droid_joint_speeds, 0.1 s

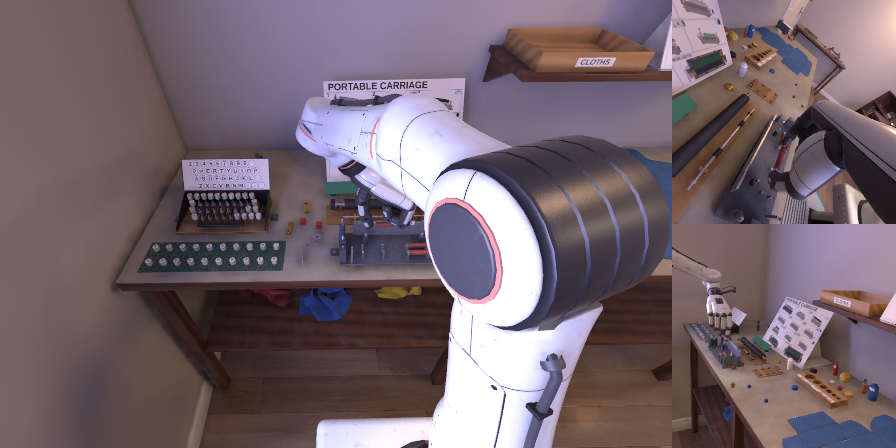R joints -19 10 103 -66 98 90, 552 27 103, 1 -1 -100, 0 -100 1, 34, tips 21 28 176, 21 105 178, 9 62 100, -14 58 89, -30 56 80. Torso joints 409. Base. Camera 22 155 628, 71 -2 -71, -2 -100 0

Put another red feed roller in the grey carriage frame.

[-0.17, 0.08, 0.20, 0.11, -0.19, 0.37, 0.86, 0.000, 0.000, 0.000, 0.000, 0.000, 0.000, 0.000, 0.000, 0.000, 0.000, 0.000, 0.000, 0.000, 0.000, 0.000, 0.000, 0.000, 0.000, 0.00]
